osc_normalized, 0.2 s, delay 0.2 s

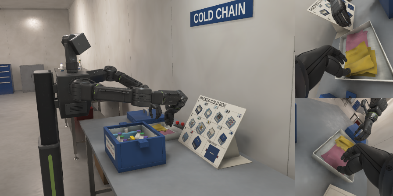R 571 -155 99, -1 1 -100, -11 99 1, 21, tips 13 23 104, 17 56 105, 3 57 106, -10 57 102, -24 58 92. L 564 69 94, 0 0 -100, -57 82 1, 22, tips 13 -22 105, 18 -56 105, 3 -56 106, -11 -57 102, -23 -59 92. Base. Camera -74 -1621 563, 33 93 -18, 94 -34 -4

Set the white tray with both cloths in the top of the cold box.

[0.006, 0.002, -0.034, 0.000, 0.000, 0.000, 0.45, 0.000, 0.000, 0.000, 0.000, 0.000, 0.000, 0.000, 0.000, 0.000, 0.000, 0.000, 0.000, 0.000, 0.000, 0.000, -0.033, 0.048, -0.028, -0.014, -0.009, -0.209, 0.47, 0.000, 0.000, 0.000, 0.000, 0.000, 0.000, 0.000, 0.000, 0.000, 0.000, 0.000, 0.000, 0.000, 0.000, 0.000, 0.000, 0.000, 0.000]
